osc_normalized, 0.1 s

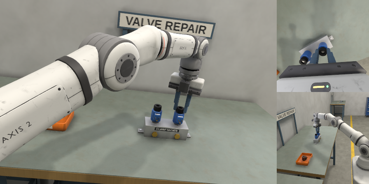R 616 -499 118, 0 1 -100, -43 -90 -1, 26. Base. Camera -51 -286 443, 92 -7 -38, -3 -99 12

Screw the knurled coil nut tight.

[0.000, -0.002, -0.001, -0.009, 0.003, 0.000, 1.00, 0.000, 0.000, 0.000]
